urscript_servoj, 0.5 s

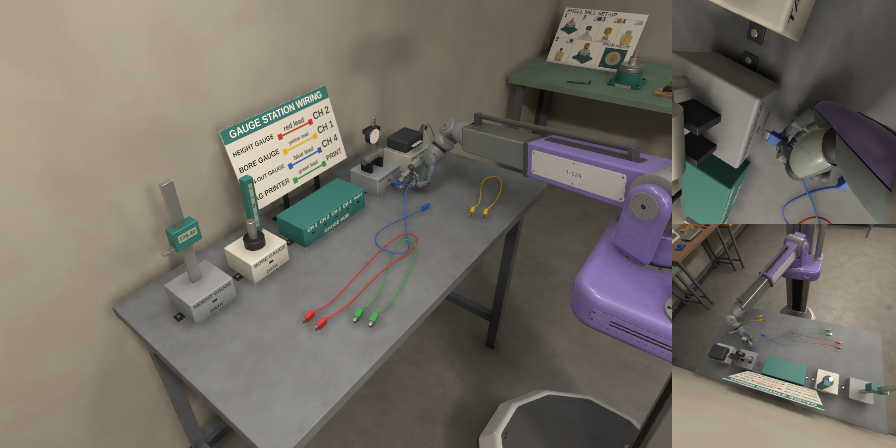R joints 25 78 245 44 -78 71, 788 -153 904, 36 91 -19, 9 -24 -97, 1, tips 19 54 114, 21 75 124, 3 66 125, -8 25 74, -19 28 73. Torso joints 700. Base. Camera 24 987 1720, 56 -59 -58, -76 -65 -6
servoj([0.4428, 1.3611, 0.245, 0.7617, -1.3580, 1.2352])
rq_move(252)
set_thumb([0.019, 0.054, 0.114])
set_index([0.021, 0.075, 0.124])
set_middle([0.003, 0.066, 0.125])
set_ring([-0.008, 0.025, 0.074])
set_little([-0.019, 0.028, 0.073])
set_torso([0.700])
set_base([0.000, 0.000, 0.0000])

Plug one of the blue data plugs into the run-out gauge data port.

servoj([0.4399, 1.3612, 0.250, 0.7617, -1.3525, 1.2382])
rq_move(254)
set_thumb([0.019, 0.071, 0.102])
set_index([0.021, 0.065, 0.122])
set_middle([0.004, 0.058, 0.122])
set_ring([-0.008, 0.026, 0.077])
set_little([-0.016, 0.029, 0.072])
